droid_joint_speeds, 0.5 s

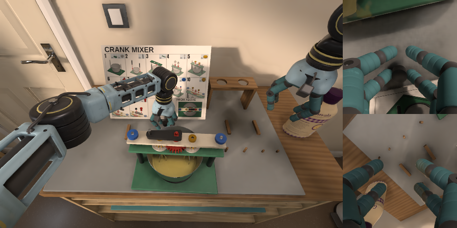R joints 99 70 -79 113 100 -106 -6, 420 -301 1113, 1 0 -100, 64 77 1, 40, tips 19 -28 131, 19 28 132, -19 28 131, -19 -28 131. L joints 76 5 -90 53 83 -87 -57, 528 32 879, -13 4 -99, 26 96 0, 10, tips 19 15 129, 19 -11 128, -19 -17 130, -19 16 130. Torso joints 735. Base. Head 0 50. Camera 131 -2 1430, 64 0 -77, 0 -100 0

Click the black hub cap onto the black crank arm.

[0.00, 0.00, 0.00, 0.00, 0.00, 0.00, 0.00, 0.64, 0.000, 0.000, 0.000, 0.000, 0.000, 0.000, 0.000, 0.000, 0.000, 0.000, 0.000, 0.000, 0.00, 0.00, 0.00, 0.00, 0.00, 0.00, 0.00, 0.98, 0.000, -0.006, 0.000, 0.000, 0.008, -0.002, 0.000, 0.008, -0.002, 0.000, -0.008, -0.002, 0.000, 0.000, 0.000, 0.000, 0.00, 0.00]
